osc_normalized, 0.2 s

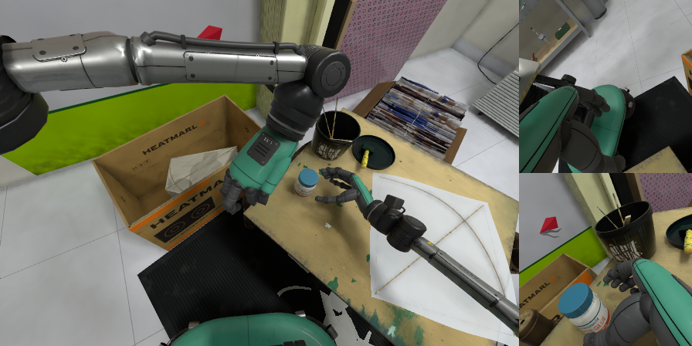R 544 -235 64, 36 81 -47, 91 -41 0, 78, tips 15 0 124, 21 93 126, 4 93 125, -12 94 122, -27 91 108. L 458 -18 239, 0 0 -100, 68 -74 0, 67, tips 15 -6 124, 24 -87 126, 6 -88 125, -10 -40 66, -21 -39 59. Camera 287 -8 582, 51 -8 -86, -8 -100 4

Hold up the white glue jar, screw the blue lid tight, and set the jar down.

[-0.096, -0.081, 0.194, 0.000, 0.000, 0.000, -0.63, 0.000, 0.000, 0.000, 0.000, 0.000, 0.000, 0.000, 0.000, 0.000, 0.000, 0.000, 0.000, 0.000, 0.000, 0.000, 0.000, 0.000, 0.000, 0.000, 0.000, 0.000, -0.39, 0.000, 0.000, 0.000, 0.000, 0.000, 0.000, 0.000, 0.000, 0.000, 0.000, 0.000, 0.000, 0.000, 0.000, 0.000]
